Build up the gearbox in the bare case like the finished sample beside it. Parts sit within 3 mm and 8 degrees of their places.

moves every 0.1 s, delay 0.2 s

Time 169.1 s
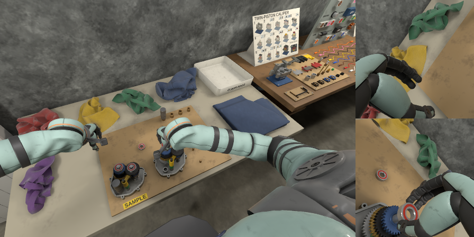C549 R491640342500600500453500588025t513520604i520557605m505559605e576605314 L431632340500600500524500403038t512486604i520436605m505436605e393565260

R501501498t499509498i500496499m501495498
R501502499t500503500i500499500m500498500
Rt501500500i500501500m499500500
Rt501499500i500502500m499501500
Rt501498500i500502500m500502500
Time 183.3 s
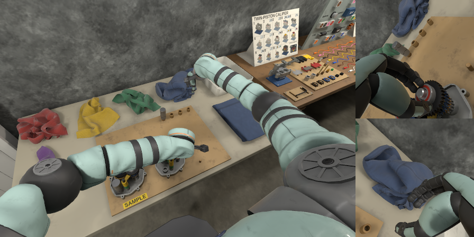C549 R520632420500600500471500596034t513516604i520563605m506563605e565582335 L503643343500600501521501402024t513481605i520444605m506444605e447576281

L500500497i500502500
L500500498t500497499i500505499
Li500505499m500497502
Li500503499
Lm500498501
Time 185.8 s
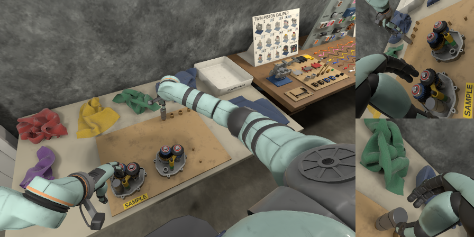C549 R486644400500600500471500596034t513516604i520563605m506563605e550593331 L458622297500600500474500403065t513500605i520422606m506422606e384557251

L500499499
hold
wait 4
R501499500 L501499500
hold
hold
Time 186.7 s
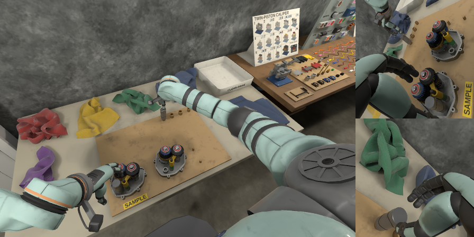C549 R486645400500600500471500596034t513516604i520563605m506563605e550593331 L458622297500600500473500404065t513500605i520422606m506422606e384558250

hold
R500501499
R500506499500499500500t500502500i500497500m500497500
R499511499t500504500i500495500m500495500
R500514500500499500500t500504500i500495500m500495500
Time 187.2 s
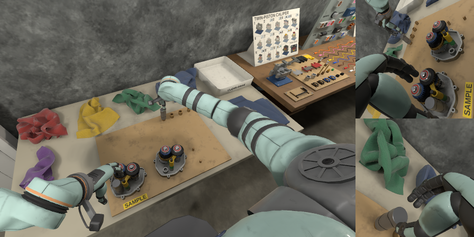C549 R486646400500600500470501595034t513516604i520562605m506562605e550593330 L458622297500600500473500404065t513500605i520422606m506422606e384558250

R500511499t500504500i500495500m500495500
R500507498t500504500i500495500m500495500
R501503499t499501500i500495500m500495500
Rt500502500i500499500m500499500
Rt500507498i500498499m500498499
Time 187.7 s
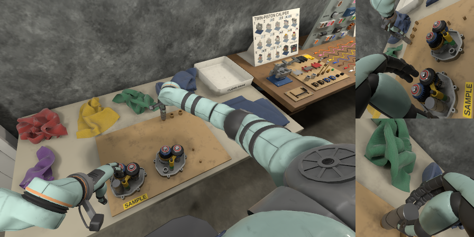C549 R486652401500600499469501595024t513520605i520555606m506556606e548594330 L458622297500600500473500404065t513500605i520422606m506422606e384558250

Rt501513497i500496498m500496498 L500499499
R500499499t501513497
Rt501513497i499494499m499494498
R500498498i499494499
R500493498
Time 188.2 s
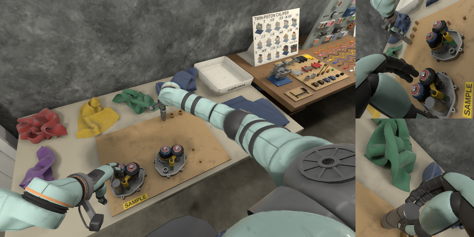C549 R486652401500600499469501595022t513522604i520555605m506556605e547594330 L458622297500600500473500404065t513500605i520422606m506422606e384558250

R501486498t501512497
R501478495e510494505
R501473489500498500500e514495504
R502470478500496500500e521499500
R503467467500494500500
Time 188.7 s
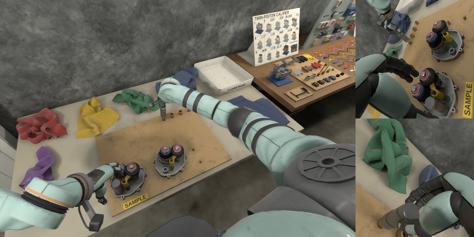C549 R486644398500600500468500595022t513522604i520555605m505556605e552592330 L458622297500600500473500404065t513500605i520422606m506422606e384557250

R503468460500492500500
R503470457500490500500
R503474455499488500500
R503477453499487500500
R503480452499487500500
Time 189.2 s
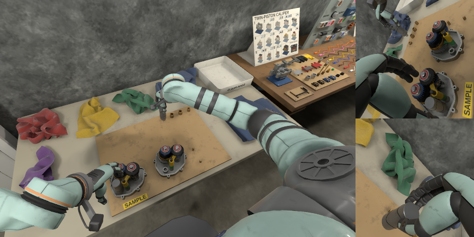C549 R487629377500600501453500588022t513522604i520555606m505556605e567593328 L458622297500600500473500404065t513500605i520422606m506422606e383557250

R503483451499486500500
R503487450499486500500
R503492449499486500500
R503501449499487500500
R503510451499488499500
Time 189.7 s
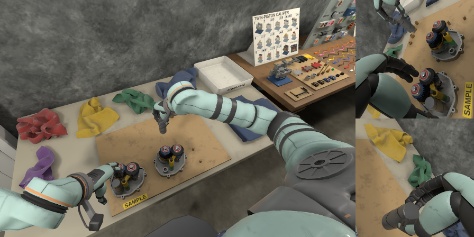C549 R489621351500600501432499573022t513522604i520555606m505556605e578592325 L458622297500600500473500404065t513500605i520422606m506422606e383557250

R503522458499490499500
R502532466499493500500i498493498
R501536477
R501535487500498500500
R501526493
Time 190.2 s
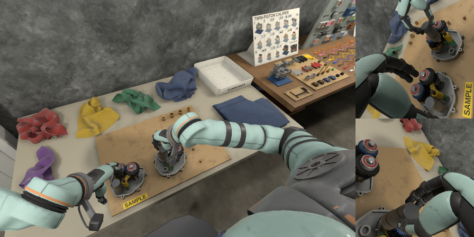C549 R491636331500600500422500562022t513522604i520555605m505556605e583601315 L458622297500600500473500404065t513500605i520422606m506422606e383557250

R501515497
R500506499
R500501499
hold
hold
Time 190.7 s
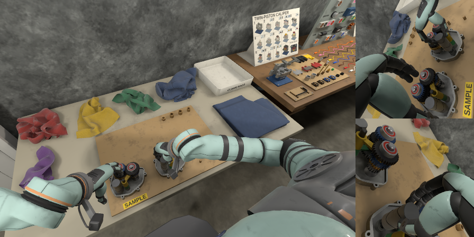C549 R491644329501600500421500561022t513522604i519555605m505556605e584604311 L458622297500600500473500404065t513500605i520422606m506422606e383557250

hold
R501499500
R501500501
R501500500
R501501499
R500503499
R500504499
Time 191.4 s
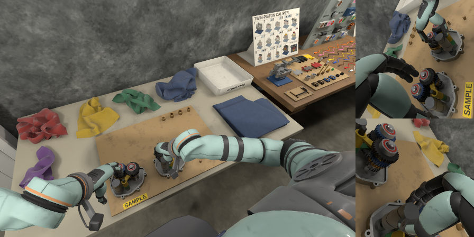C549 R491645330501600500421500561022t513522604i519555605m505556605e584604311 L458622297500600500473500404065t513500605i520422606m506422606e383557250

R500504499t500512497m501494498
R500503499
R500501499
hold
hold
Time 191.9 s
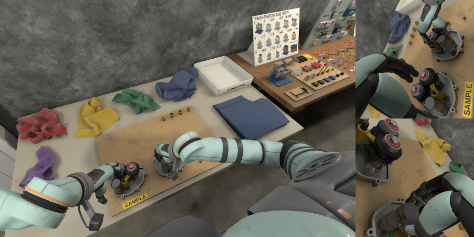C549 R491648330501600500421501561022t513522604i519555605m506556605e584605310 L458622297500600500473500404065t513500605i520422606m506422606e383557250

R500500498
R501502499
R501502499
R500501499t500509498i500495499m500495498
R500500499t500503499i500498499m500498499
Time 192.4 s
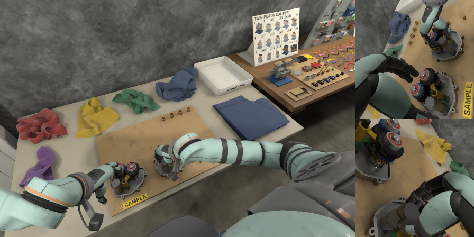C549 R492650330501600500421501561022t513522604i519555605m506556605e584605310 L458622297500600500473500404065t513500605i520422606m506422606e383557250

R500500499t500499500i500501500m500501500
Rt500499500i499502500m500502500
Rt500499500i499503500m500502500
Rt500498500i500503500m500503500
Rt500496500i500504500m500504500
